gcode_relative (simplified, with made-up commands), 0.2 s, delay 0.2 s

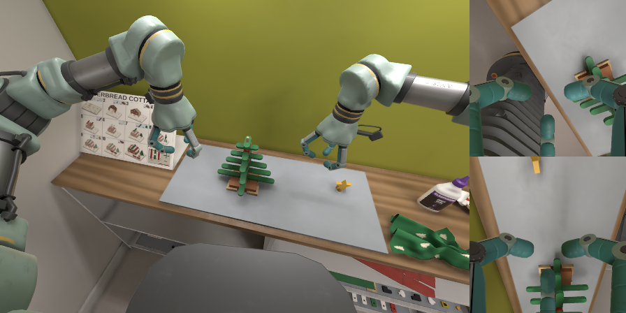R 513 -202 156, 0 6 -100, -77 63 3, 35, tips 0 -26 133, 22 13 132, -22 13 132. L 447 179 220, 0 0 -100, 99 -11 0, 42, tips 0 29 132, 25 -14 132, -25 -15 132. Base. Camera 106 8 567, 69 7 -72, 11 -99 0

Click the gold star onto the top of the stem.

T1 G91 G1 X-0.9 Y-30.1 Z-23.6 A-0.7 B-0.2 C11.4 S35.0
T2 G91 G1 X-0.1 Y-0.4 Z0.1 A0.0 B0.0 C0.0 S41.4
